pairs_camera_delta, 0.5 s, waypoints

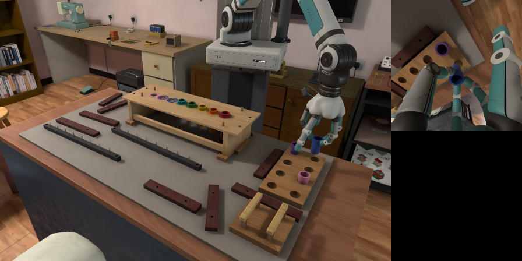R 383 24 882, 0 87 50, 82 28 -50, 25, tips 0 -20 145, 99 -32 140, 12 17 146, -12 18 145, -100 -32 140. Base. Camera 571, 0 -87 -50

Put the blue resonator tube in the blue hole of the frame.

position x=-91 y=-75 z=+17 rotation rx=+0.1 ry=+0.0 rz=+0.0 grip=-15 thumb thumb_x=+0 thumb_y=+26 thumb_z=-17 index index_x=-1 index_y=+1 index_z=+1 middle middle_x=-14 middle_y=-22 middle_z=-16 ring ring_x=+14 ring_y=-20 ring_z=-14 little little_x=+11 little_y=+3 little_z=+5
